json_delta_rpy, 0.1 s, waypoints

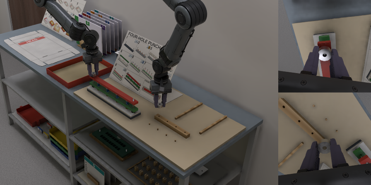R 75 -381 144, 0 0 -100, -85 53 0, 27. L 29 91 130, 0 0 -100, 96 -28 0, 27. Base. Camera -1023 -1422 1145, 58 62 -53, 74 -67 2

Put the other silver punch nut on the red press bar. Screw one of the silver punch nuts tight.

{"right": {"position": {"x": -11.3, "y": 50.3, "z": 12.0}, "rotation": {"roll": 0.3, "pitch": 0.2, "yaw": -0.8}, "grip": 0.00}, "left": {"position": {"x": 0.2, "y": 0.1, "z": 0.4}, "rotation": {"roll": 0.4, "pitch": 0.2, "yaw": 0.0}, "grip": 0.00}, "base": {"forward": 0.0, "left": 0.1, "turn_left": 0.0}}
